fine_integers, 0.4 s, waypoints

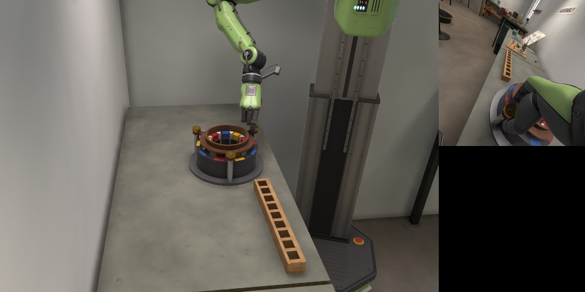R 267 -299 108, 0 3 -100, 100 8 0, 22, tips 15 21 125, 15 73 125, 6 43 73, -10 40 65. Base. Camera 1453 -149 725, -84 -19 -50, -23 97 2
26695,-29885,10826,-21230,-22894,-370,2171,1506,2118,12462,1465,7284,12519,642,4293,7287,-986,4019,6494,0,0,0

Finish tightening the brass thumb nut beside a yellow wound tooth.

26696,-29913,11613,-21229,-22900,-377,2200,1509,2069,12461,1460,7248,12518,638,4317,7349,-985,4034,6530,-1,0,-2
